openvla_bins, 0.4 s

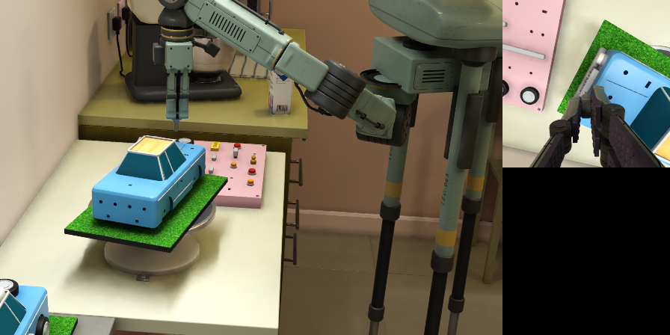R -153 -120 1718, -4 92 39, 20 39 -90, 9. Base. Camera 1662, 5 -92 -38

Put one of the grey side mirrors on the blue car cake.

100 133 96 125 180 151 0 128 128 128
